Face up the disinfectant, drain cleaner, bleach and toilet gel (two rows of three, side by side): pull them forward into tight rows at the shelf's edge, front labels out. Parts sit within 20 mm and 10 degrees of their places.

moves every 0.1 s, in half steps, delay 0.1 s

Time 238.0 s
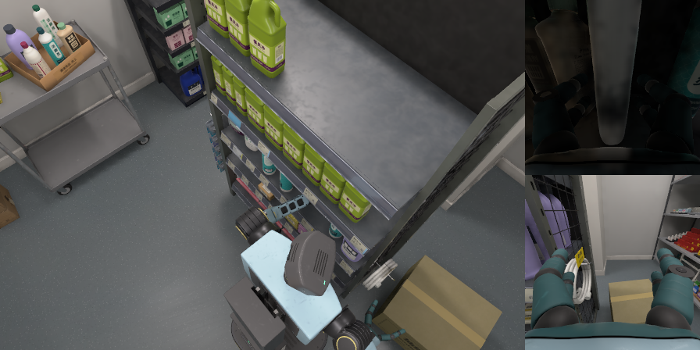C562 R606885301577500563563500423112t519433631i519567630m481567630r481433631e580831215 L580888468571500571571500429064t518541630i519460631m481460631r481540631e479871391

L472496412500534500500t500504500i500496500m500496500r500504500
L496498411500542500500
L520500418500546500500t500504500i500496500m500496500r500504500
L538500435500546500500
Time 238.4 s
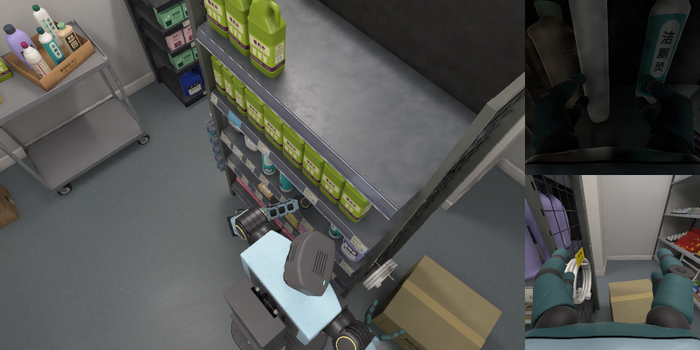C562 R606885301577500563563500423112t519433631i519567630m481567630r481433631e580831215 L577888454582500557557500418071t518544630i519457631m481456631r481544631e466869391

L550500453500546500500
L550500473500542500500
L545500493500536500500
L537500503500530500500
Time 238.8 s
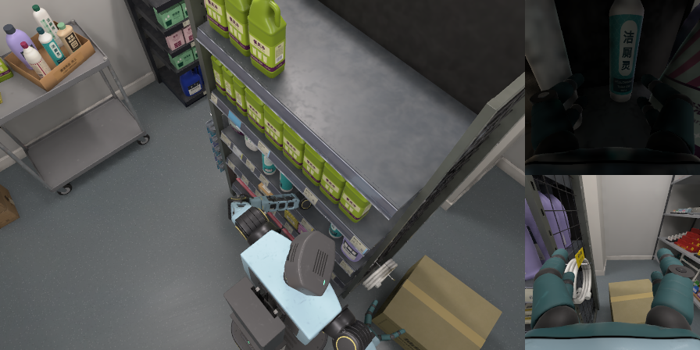C562 R606885301577500563563500423112t519433631i519567630m481567630r481433631e580831215 L585888446593500536536500407075t518546630i519455631m481454631r481546631e465861405

L528500506500522502500
L518498507500514502500
hold
hold
